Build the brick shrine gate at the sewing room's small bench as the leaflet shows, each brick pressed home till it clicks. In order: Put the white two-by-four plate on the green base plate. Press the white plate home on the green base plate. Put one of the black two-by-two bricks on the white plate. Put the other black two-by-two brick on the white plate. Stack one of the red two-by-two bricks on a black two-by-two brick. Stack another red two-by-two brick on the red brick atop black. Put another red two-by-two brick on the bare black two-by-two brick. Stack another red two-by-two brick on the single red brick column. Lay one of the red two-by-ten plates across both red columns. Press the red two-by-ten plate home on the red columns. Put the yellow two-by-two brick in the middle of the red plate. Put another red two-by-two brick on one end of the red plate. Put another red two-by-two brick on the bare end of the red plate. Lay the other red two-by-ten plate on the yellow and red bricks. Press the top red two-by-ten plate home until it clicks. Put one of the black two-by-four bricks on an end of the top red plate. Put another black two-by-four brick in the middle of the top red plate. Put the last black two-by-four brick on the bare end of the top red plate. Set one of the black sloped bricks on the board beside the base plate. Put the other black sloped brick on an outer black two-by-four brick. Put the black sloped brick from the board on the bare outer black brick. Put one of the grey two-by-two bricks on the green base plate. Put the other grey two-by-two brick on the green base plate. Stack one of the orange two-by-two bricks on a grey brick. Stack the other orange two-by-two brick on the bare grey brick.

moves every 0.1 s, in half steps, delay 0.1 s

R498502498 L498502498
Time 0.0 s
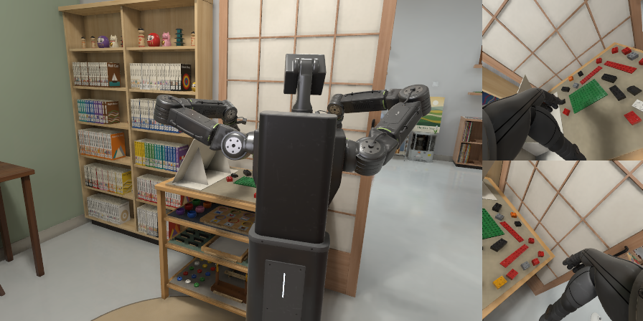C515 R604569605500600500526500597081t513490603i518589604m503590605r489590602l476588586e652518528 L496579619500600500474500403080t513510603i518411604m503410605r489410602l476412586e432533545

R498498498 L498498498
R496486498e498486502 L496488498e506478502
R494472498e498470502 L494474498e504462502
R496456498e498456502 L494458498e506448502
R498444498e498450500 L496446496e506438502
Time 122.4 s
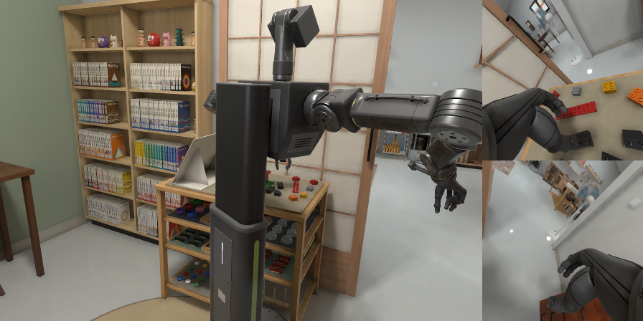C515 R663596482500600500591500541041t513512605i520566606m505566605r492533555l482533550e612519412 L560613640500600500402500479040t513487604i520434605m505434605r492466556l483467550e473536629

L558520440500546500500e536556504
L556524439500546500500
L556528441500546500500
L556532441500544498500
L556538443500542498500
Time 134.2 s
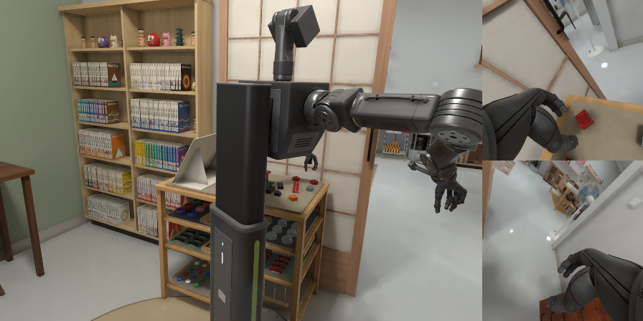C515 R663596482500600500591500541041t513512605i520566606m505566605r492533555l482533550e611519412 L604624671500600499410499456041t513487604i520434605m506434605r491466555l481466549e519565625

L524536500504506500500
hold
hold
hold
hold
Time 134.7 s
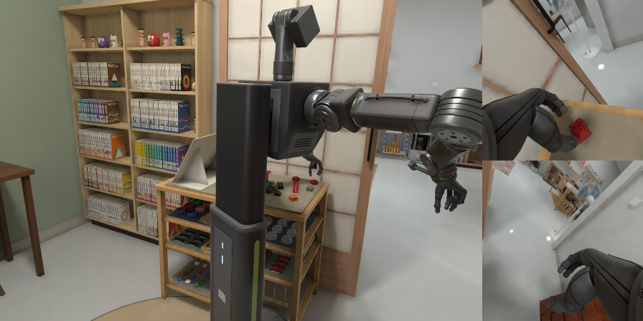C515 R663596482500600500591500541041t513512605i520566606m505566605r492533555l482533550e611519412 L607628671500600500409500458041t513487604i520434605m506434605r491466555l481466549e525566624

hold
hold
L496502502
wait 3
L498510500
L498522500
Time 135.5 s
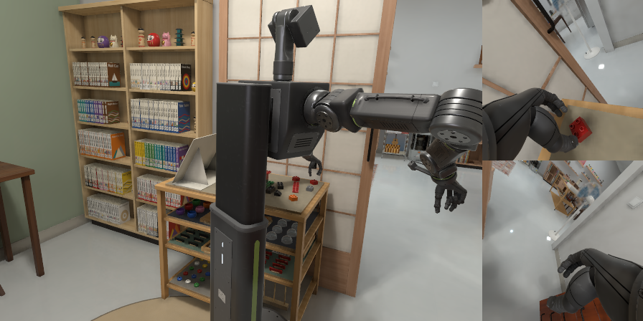C515 R663596482500600500591500541041t513512605i520566606m505566605r492533555l482533550e611519412 L607628671500600500409500458041t513487604i520434605m506434605r491466555l481466549e525566624

L500540500
L500552500
L500548500
L498538500
L498522500
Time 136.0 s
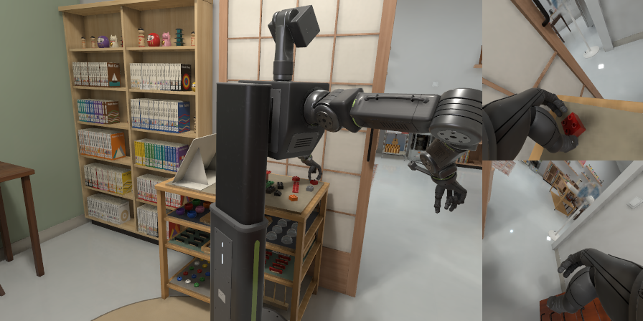C515 R663596482500600500591500541041t513512605i520566606m505566605r492533555l482533550e611519412 L607637671500600500409500458041t513487604i520434605m506434605r491466555l481466549e530568620

hold
hold
Lt500497500i500503500m500502500l501501501
Lt500495500i500505500m500505500
Lt500495500
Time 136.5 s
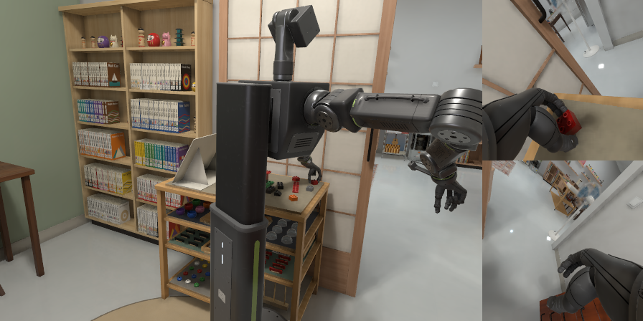C515 R663596482500600500591500541041t513512605i520566606m505566605r492533555l482533550e611519412 L607638671500600500409500458036t513485605i520437605m506436605r491466556l482467550e531569620

Lt500495500i500505500m500504500
Lt500496500i500504500m500504500
Lt500496500i500504500m500504500
Lt500499500i499500500m499500500
Lt500491498i499504499m499503499r500500499
Lt501482495i499508498m499507497r500500497l500500498
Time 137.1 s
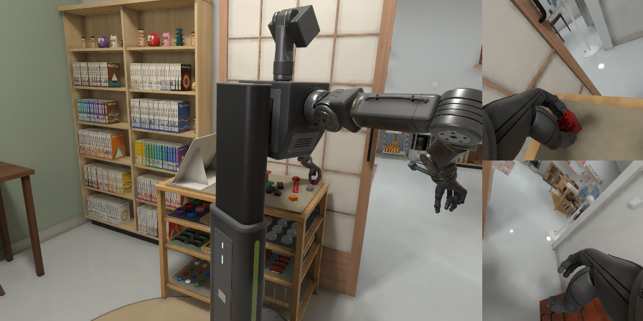C515 R663596482500600500591500541041t513512605i520566606m505566605r492533555l482533550e611519412 L607638671500600500409500458029t513482605i520440605m505440605r492466556l482467550e531568620

Lt502477493i499511497m500510497
L498500500i499511497l501500498
L496490502i499512497m500511497r500500498l501499498
L492476501500498500500r500500498
L474456500498492500500r500500498l500500498
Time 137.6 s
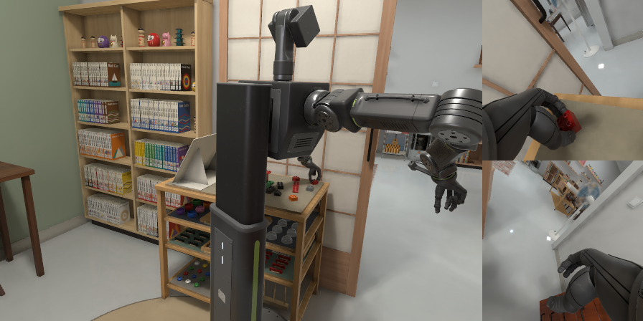C515 R663596482500600500591500541041t513512605i520566606m505566605r492533555l482533550e611519412 L607637671500600500409500458026t513480604i520441605m505441605r492466552l482466547e529568621

L452440499498486500500
L424434499500480498500t502478493r500500498l500500498
L402436498500474498500e370470534
L388444495500470500500
L380454494498466500500r500499498l500499499
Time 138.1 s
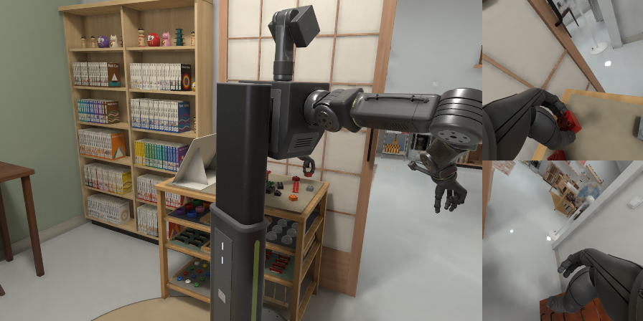C515 R662596482500600500591500541041t513512605i520566606m505566605r492533555l482533550e611519412 L593624671500600501416501446026t513480604i521441605m505441605r492467549l482466544e504564627

L378462494498466500500
L374470496498466500500
L374474496498466500500
L372480496498464500500
L372486496500464500500
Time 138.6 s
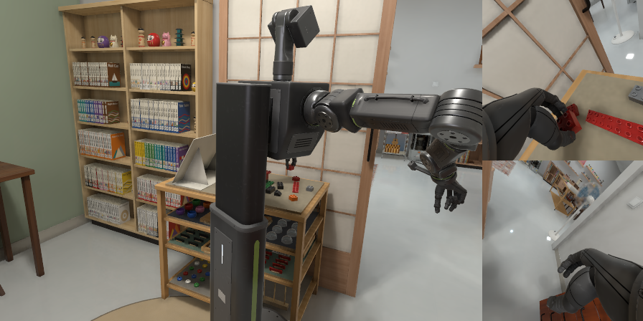C515 R663596482500600500591500541041t513512605i520566606m505566605r492533555l482533550e611519412 L566617669501600500433501426026t513480604i521441605m505441605r492466548l482465543e480551628

L372494494500464500500
L382504494498468500500
L396512495498472500500
L424520495498478500500
L452524497
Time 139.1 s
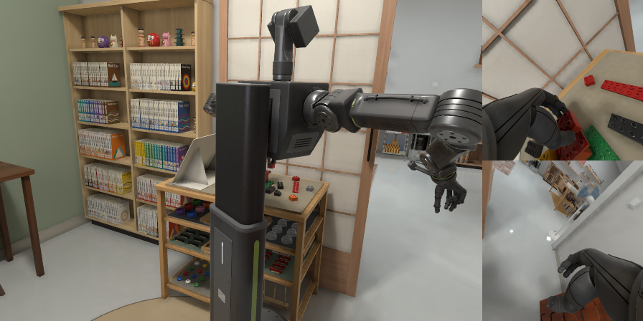C515 R662596482500600500591500541041t513512605i520566606m505566605r492533555l482533550e611519412 L543616669501600500451501413026t513480604i521441605m505441605r492466548l482465543e470533628

L476518498500494502500
hold
hold
hold
hold
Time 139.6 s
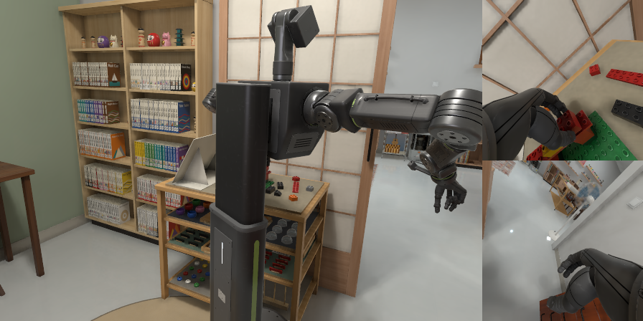C515 R663596482500600500591500541041t513512605i520566606m505566605r492533555l482533550e611519412 L537619668501600500456500410026t513480604i521441605m505441605r492466548l482465543e470529628

hold
hold
L500502498
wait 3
L500502498500498500500
L500502498502496500500
L500504500
L500508500
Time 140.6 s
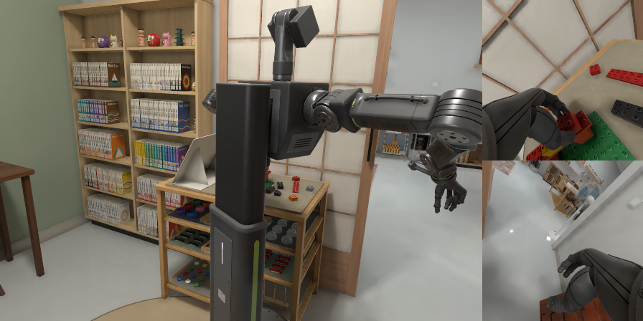C515 R662596482500600500591500541041t513512605i520566606m505566605r492533555l482533550e611519412 L537619668500600501457501410026t513480604i521441605m505441605r492466548l482465543e470530628

L498510502
L498508502
L500506500
L502504498
L502504500
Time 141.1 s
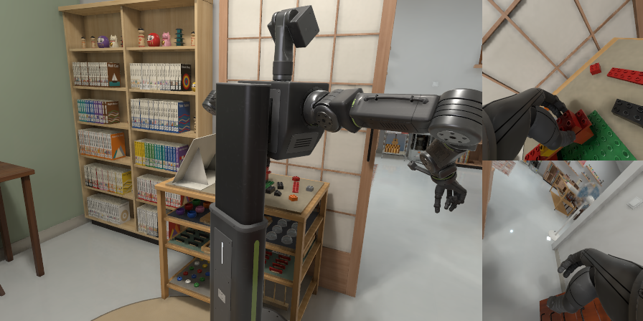C515 R662596482500600500591500541041t513512605i520566606m505566605r492533555l482533550e612519412 L537620668500600501458501409026t513480604i521441605m505441605r492466548l482465543e470532628

L500504504
L498504502
L496506500
L496506498
L496506496
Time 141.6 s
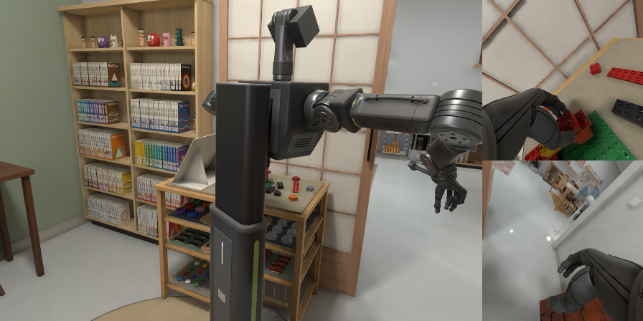C515 R663596482500600500591500541041t513512605i520566606m505566605r492533555l482533550e612519412 L537620668500600501458501409026t513480604i521442605m505441605r492466548l482465543e470532628

L498510498
L500516498
L500520500
L500522500
L498518500
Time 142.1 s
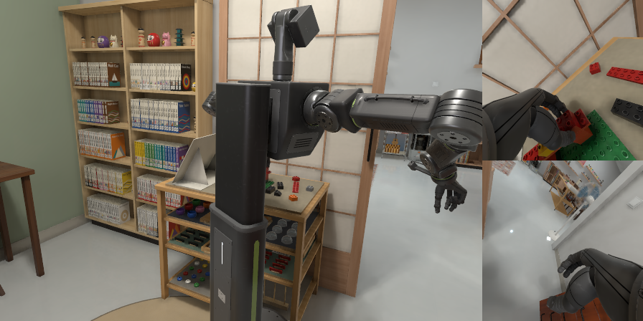C515 R662596482500600500591500541041t513512605i520566606m505566605r492533555l482533550e612519412 L537621668500600501458501409026t512480604i520442605m505441605r492466548l482465543e470534628

hold
L498508500
L498502500
L498500500t504478493i498511497m500510496r500499499l500499499
hold
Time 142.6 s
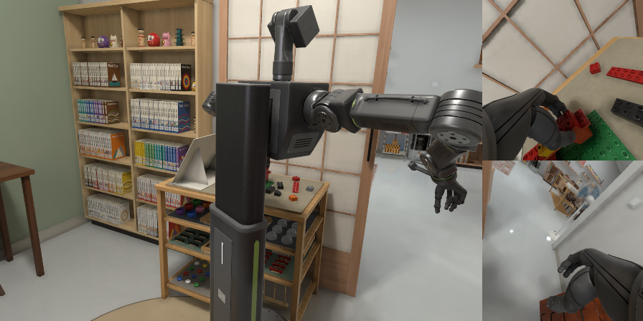C515 R663596482500600500591500541041t513512605i520566606m505566605r492533555l482533550e612519412 L537621668500600501458501409026t513480604i520442605m505441605r492465548l482465543e470533628

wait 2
Lt501489498i499506499m500505499
Lt500501500i500501500m500501500
Li500499500m500499500
Lt500501500i500498500m500499500
Lt500501500i500498500m500498500
Lt500502500i500498500m500498500
Li500499500
Lr500500501l500501502
L500496500t500504500i500496500m500496500r500501503
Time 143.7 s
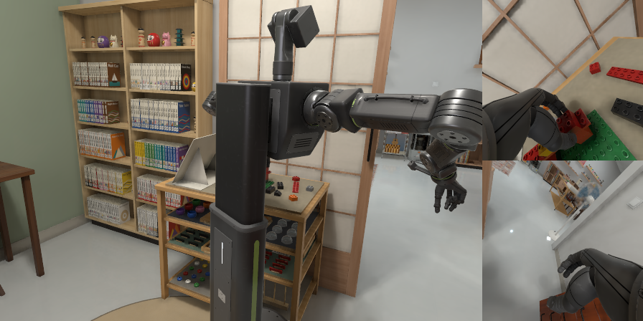C515 R663596482500600500591500541041t513512605i520566606m505566605r492533555l482533550e611519412 L537621668500600501458501409033t513484604i520438605m506438605r492465547l482465543e470533628

L500484498l501502505
L504464500500502500500m499497500r500501506l500501502
L512442503500506500500l501502503
L535436512500514500500l501501502
L567450522500526500500r500500502l501501502
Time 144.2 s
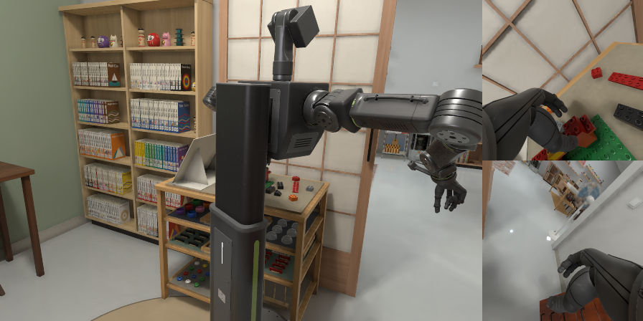C515 R662596482500600500591500541041t513512605i520566606m505566605r492533555l482533550e611519412 L539612669500600501455501411041t513488604i520434605m505434605r492466554l482468548e471526629

L590476532500536500500
L602500535498542500500l500500501e532624494
L608518537498544500500e562624498
L612532535500544500500
L612542533500544498500l500500501
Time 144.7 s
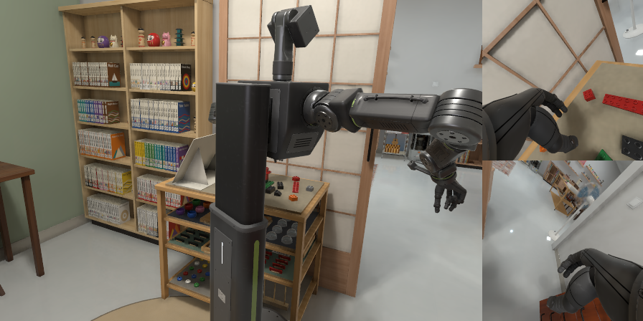C515 R662596482500600500591500541041t513512605i520566606m505566605r492533555l482533550e612519412 L558611676500600499433499426041t513488604i520434605m505434605r492466555l482468549e475545628

L610552531502544498500
L600560530502540498500
L589566526502534500500
L567562520502526500500
L541550511502516500500
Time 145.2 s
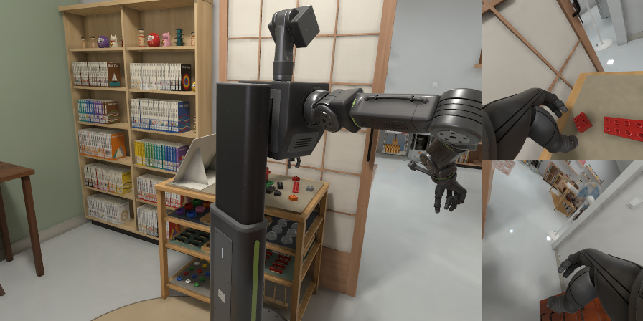C515 R663596482500600500591500541041t513512605i520566606m505566605r492533555l482533550e611519412 L582624684500600499413500450041t513488604i520434605m505434605r492466555l482468550e505563627

L518536503502508500500
L504520500
hold
hold
hold
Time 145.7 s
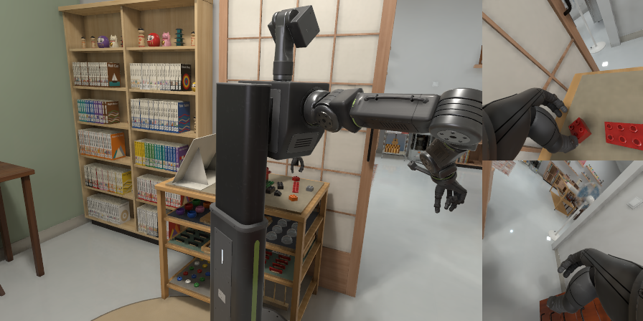C515 R663596482500600500591500541041t513512605i520566606m505566605r492533555l482533550e611519412 L584628684500600500412500453041t513488604i520434605m505434605r492466555l482468550e510565626

hold
hold
hold
L498502502
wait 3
L498510500
L498520500
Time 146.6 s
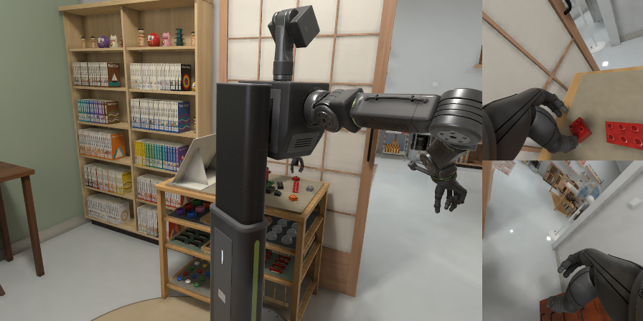C515 R663596482500600500591500541041t513512605i520566606m505566605r492533555l482533550e611519412 L584628684500600500412500453041t513488604i520434605m505434605r492466555l482468550e511565626

L498538500
L500550500
L500548498
L500538498
L498522500
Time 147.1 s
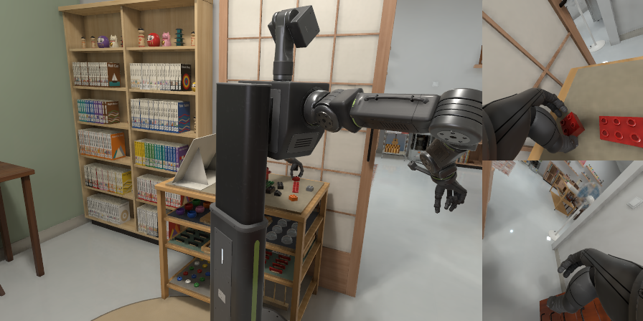C515 R663596482500600500591500541041t513512605i520566606m505566605r492533555l482533550e611519412 L584637684500600500412500453041t513488604i520434605m505434605r492466555l482468550e516568624

hold
hold
Lt500497500i500503500m500503500
Lt500495500i500505500m500505500
Lt500495500i500505500m500505500
Lt500495500i500505500m500505500
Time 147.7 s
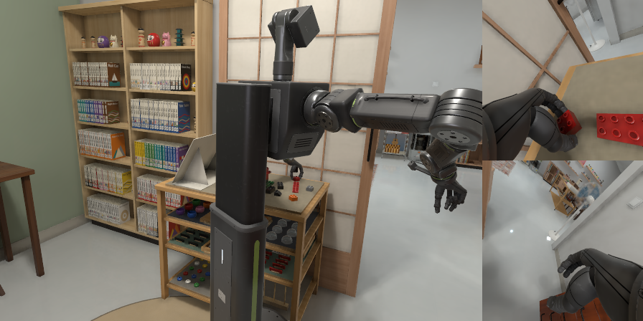C515 R663596482500600500591500541041t513512605i520566606m505566605r492533555l482533550e611519412 L584638684500600500412500453034t513484605i520438605m505437605r492466555l482468550e517568624

Lt500496500i500505500m500505500
Lt500499500i500505500m500505500
Lt500495499i500502499m500502499
Lt501486497i499505499m500504498r500500498l500499499
Lt502477494i499508498m500508497l501500498
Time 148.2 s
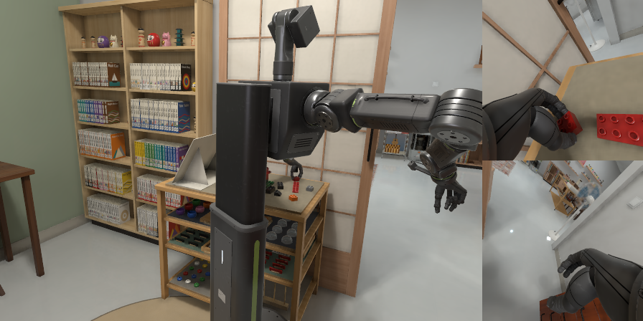C515 R663596482500600500591500541041t513512605i520566606m505566605r492533555l482533550e611519412 L584638684500600500412500453028t513482604i520442605m505441605r492466555l482467550e517568624

Lt502477493i499510497m500509496r500500497l501500498
L500500500t502478493i498513496m500512496l501500498
L498488500r500500498l500500498
L492474501500498500500i498512497r500500498l500500498
L470452500500494500500i499512497r500500498l500500498
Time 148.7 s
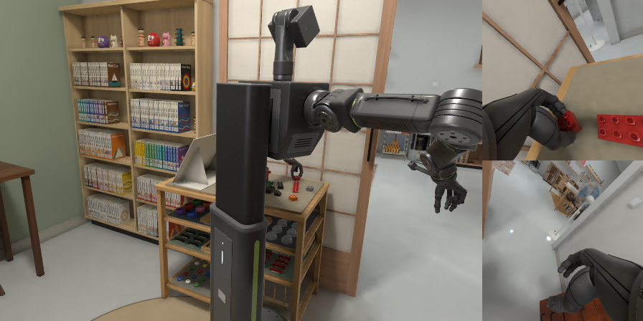C515 R663596482500600500591500541041t513512605i520566606m505566605r492533555l482533550e611519412 L584636684500600500412500453026t513480604i520442605m506442605r492466551l483467546e515568624

L446434497500486500500
L418426495500480498500t502478493m499511496r500500498l500500498
L398428491500474498500
L384436489500470498500
L379444488498468500500r499499499l500499499
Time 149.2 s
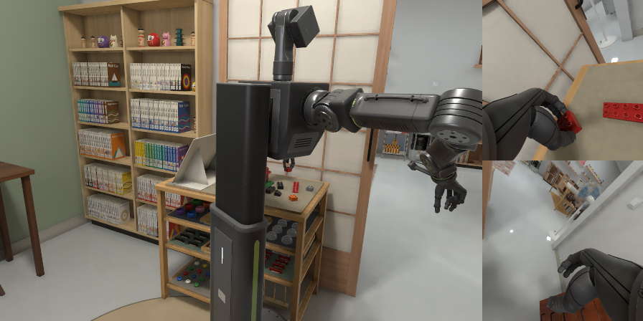C515 R662596482500600500591500541041t513512605i520566606m505566605r492533555l482533550e611519412 L566621683501600501420501440026t513480604i520442605m505441605r492467549l482467544e489559627

L375452488498468500500e389386507
L372458490498466500500
L371464488498466500500
L373470488498466500500r500499499l500499500
L373478486498466500500
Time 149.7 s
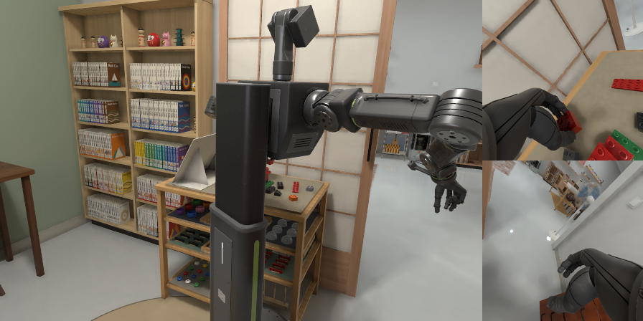C515 R662596482500600500591500541041t513512605i520566606m505566605r492533555l482533550e612519412 L541613682501600501437501423026t513480604i520442605m505441605r491466548l482466543e472538628

L373490486498466500500
L383512486498470500500
L402534490498476500500
L438546494498484500500
L470546496
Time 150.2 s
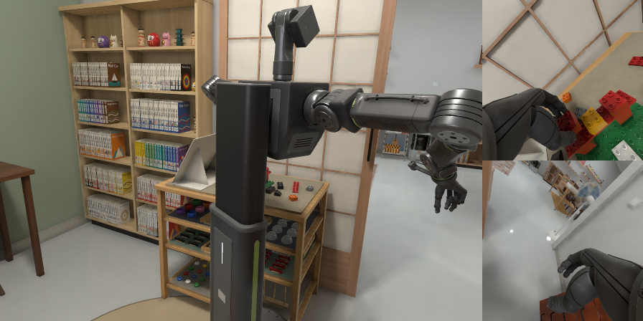C515 R662596482500600500591500541041t513512605i520566606m505566605r492533555l482533550e612519412 L517615679501600500456501410026t513480604i520442605m505441605r491465547l482465543e468516627

L490530497
L496516498
hold
hold
hold
hold
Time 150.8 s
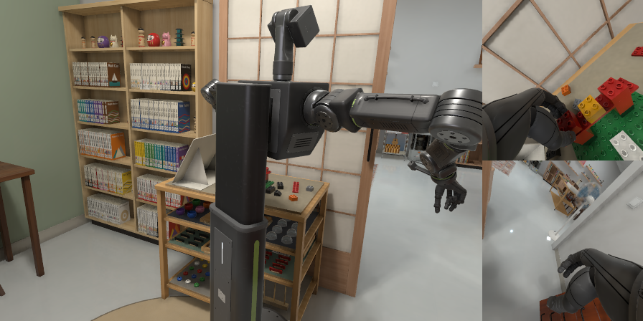C515 R662596482500600500591500541041t513512605i520566606m505566605r492533555l482533550e612519412 L515619679501600500457500410026t513480604i520442605m505441605r491465547l482465543e468519627

hold
hold
L500502496
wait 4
L498502500
L498504500
L498506500
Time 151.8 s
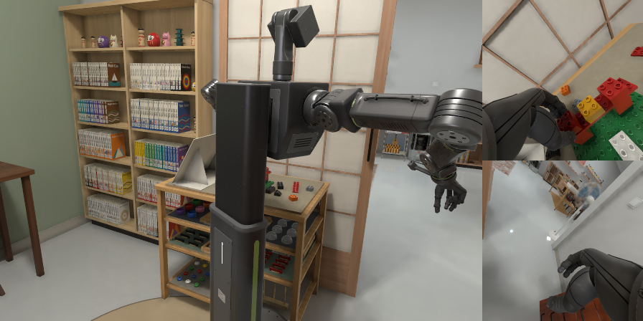C515 R662596482500600500591500541041t513512605i520566606m505566605r492533555l482533550e612519412 L516619679501600500457500410026t513480604i520442605m505441605r491465547l482465543e468519627

L498508500
L498508502
L500506500
L502504498
L500504500
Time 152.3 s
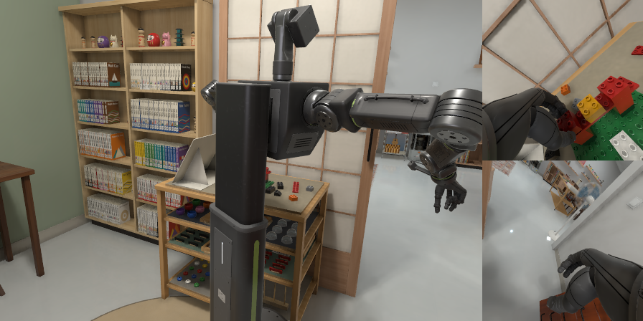C515 R662596482500600500591500541041t513512605i520566606m505566605r492533555l482533550e612519412 L516620679501600500457500410026t513481604i520442605m505442605r491465547l482465543e468520628

L500504502
L496504502
L494504500
L494504498
L496506496
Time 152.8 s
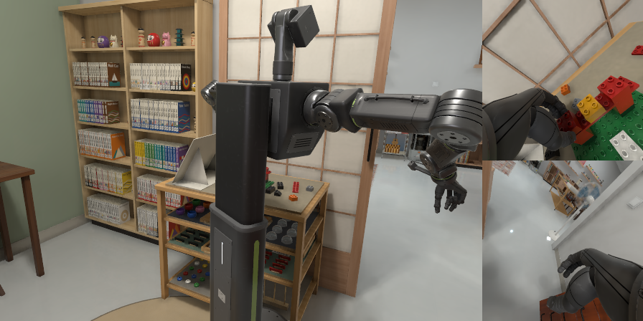C515 R663596482500600500591500541041t513512605i520566606m505566605r492533555l482533550e612519412 L516620679501600500457500410026t513481604i520442605m505442605r491465547l482465543e468520628

L498510496
L500514498
L500518498
L498522500
L498520500
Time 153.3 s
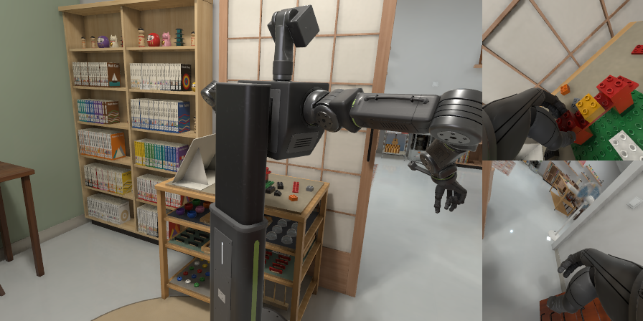C515 R662596482500600500591500541041t513512605i520566606m505566605r492533555l482533550e612519412 L516621679501600500457501410026t513481604i520442605m505442605r491465547l482465543e468522628

hold
L498508498
L498500498
hold
L498500498
hold
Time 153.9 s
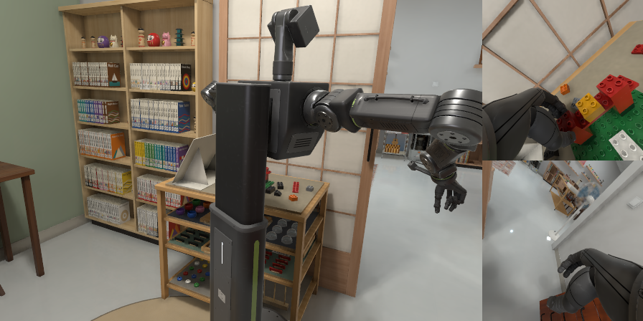C515 R662596482500600500591500541041t513512605i520566606m505566605r492533555l482533550e612519412 L516621679501600500457500410026t513481604i520442605m505442605r491465547l482465543e468521628

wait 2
Rt500498500i499504500m500496498
Rt500491501i497511501m499483490
Rt500483500i496518500m499473474
Rt500481498i495517498m500477467
Rt500486497i495511497m501488473
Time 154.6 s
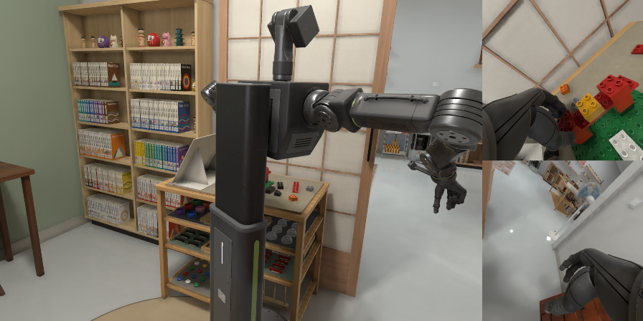C515 R662596482500600500591500541050t513500605i517581606m504543586r492533555l482533550e612519412 L516621679501600500457500410026t513481604i520442605m505442605r491465547l482465543e468521628

Rt500493498m501499485
Rm501499492
Rt500499500m500500496
hold
hold
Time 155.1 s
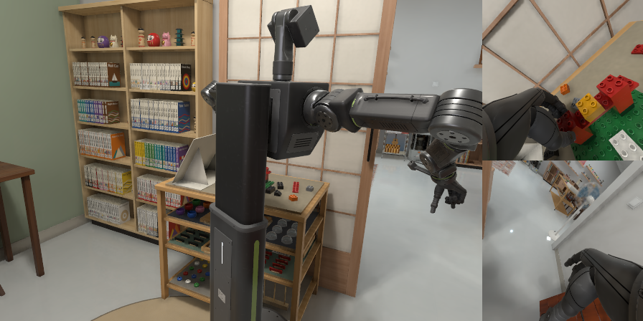C515 R662596482500600500591500541061t513489603i513589604m505537563r492533555l482533550e612519412 L516621679501600500457500410026t513481604i520442605m505442605r491465547l482465543e468521628

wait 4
R500492496500502500500t500508501i500492500 Lt501486497i499507498m500506498r500499500
R504482494500506500500t500512497i500484492 L498500498t500498500i500501500m500501500r500499500
R513472487500514500500t500515491i500483488 L498490500t500501500i500499500m500499500r500501500
R523466479500522500500t500513487i500489489 L500474500t500501500i500499500m500499500r500501500
R532466472500532500500t500510490i500497494 L502444500504500498500t500501500i500498500m500498500
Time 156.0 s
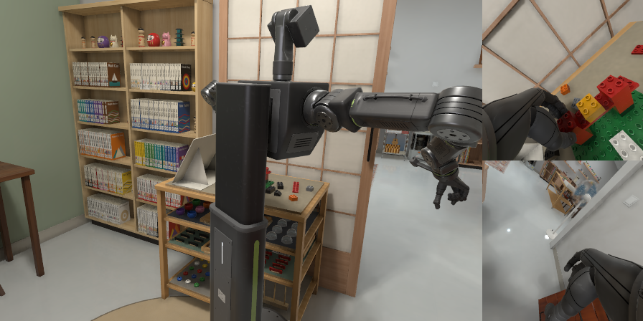C515 R665592480500600500594500534034t513507596i513569593m505537563r492533555l482533550e611517411 L516619679501600500457500410030t513483605i520440605m505440605r492465547l482465543e468519627

R538470466500538500500t500504495i500497498 L504418502508498497500t500502500i500497500m500498500
R542476465500540498500t500503498 L508396506514496493500t500505500i500494500m500494500r500500502l500500501
R542484465500540498500i501496499m500500499 L511382511521496491500r500501503l501502503
R540490468500538498500i500499500 L517378513527494488500l500501504
R534496470500534500500 L521378517531492486500t500501500r500501505
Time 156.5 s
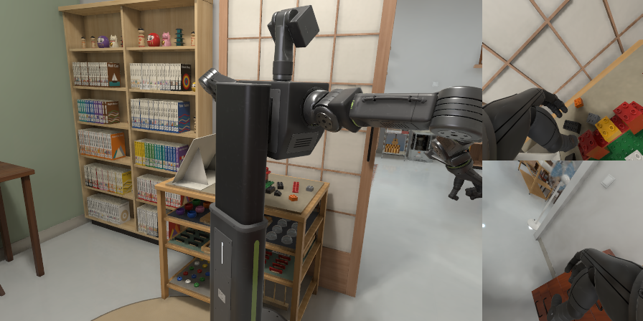C515 R674587473500600500600500506026t513512590i513565591m505537562r492533555l482533550e611518412 L518597682506599512459513410040t513487604i520434605m505434605r492466550l482467546e465504623

R525500478500524500500i500501501 L523388519535492484500r500500504l500500501
R517504485500516500500m500500501 L525396524539492482500r500500503l500500501
R508506493 L527406524541490483500r500500502l500500501
L527414524543490483500
L529424524543490485500l501501502
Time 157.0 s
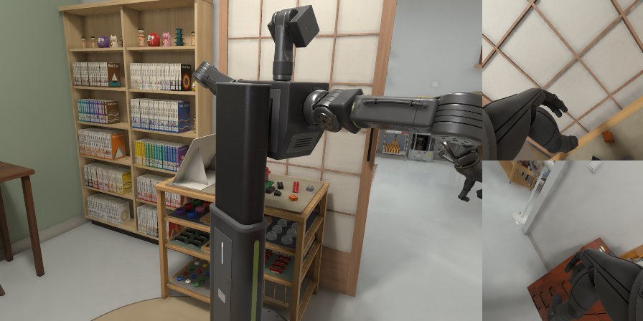C515 R678587470499600500600501493026t513513590i513566592m505537563r492533555l482533550e613520413 L524573687515590540469543415041t513488604i520434605m505434605r492467555l482467548e459501617

L529432524543492485500
L527442524539492486500l500500501
L525452522537492488500l500500501
L519470515529494490500
L513486511520496493500
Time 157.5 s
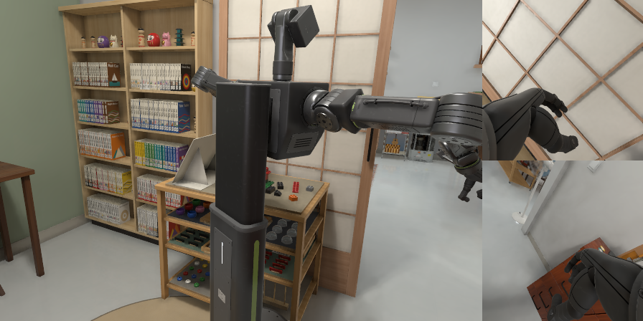C515 R678587471500600500600500493026t513513590i513566592m505537563r492533555l482533550e613520413 L530560693519574564479567429041t513488604i520434605m505434605r492467555l482467550e459506618

hold
hold
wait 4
R498502498
R498502496
hold
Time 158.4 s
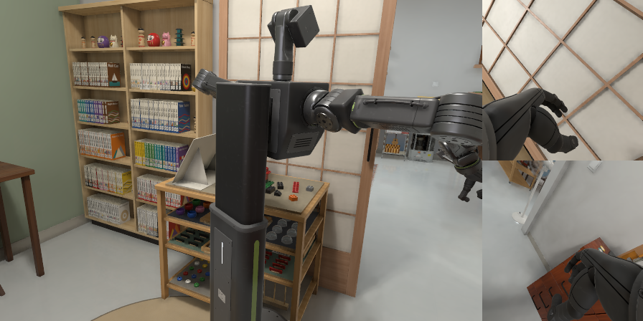C515 R678587470500600500600500493026t513513590i513566592m505537563r492533555l482533550e613520412 L531560694520571568480571432041t513488604i520434605m505434605r492467555l482467550e460508619

hold
hold
B500501501
B497506505
B492515514
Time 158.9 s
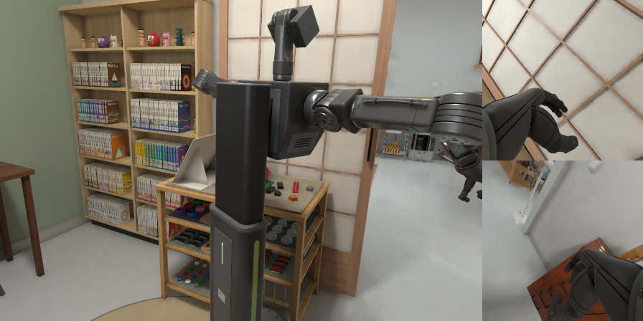C515 R678587471499600500600501494026t513513590i513566592m505537563r492533555l482533550e612520414 L530559694519571568480571432041t513488604i520434605m505434605r492467555l482467550e458508620

B486527524
R490494505 B481537534
B476545541
B473550547
B471554550
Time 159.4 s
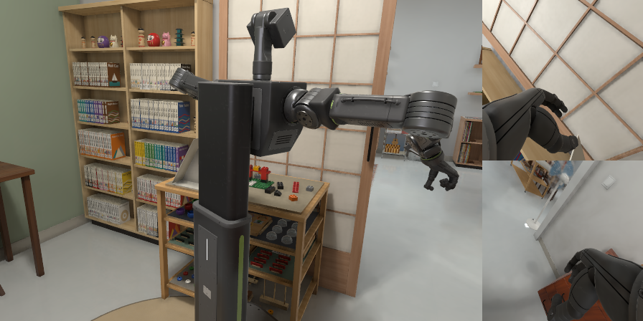C515 R659587503500600500600500508026t513513590i513566592m505537563r492534555l482533550e603520437 L483560705510571570490570430041t513488604i520434605m505434605r492467555l482467550e423508620

B470555552
B470554551
B472551548
B475546543
B480538536
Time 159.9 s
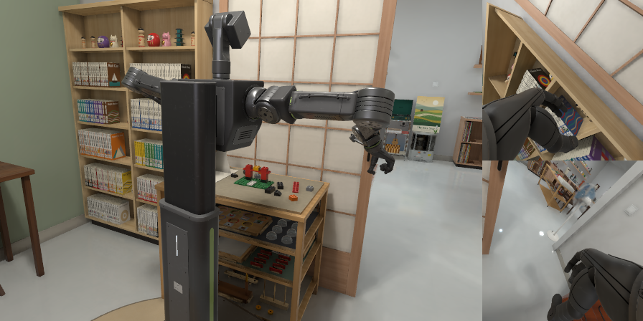C515 R628586542500600500597500526026t513513590i513566592m505537563r492534555l482533550e585520467 L417560707497571570503570429041t513488604i520434605m505434605r492467555l482467550e374508613

B485529527
B490519517
B496509508
B501507506
B504514512
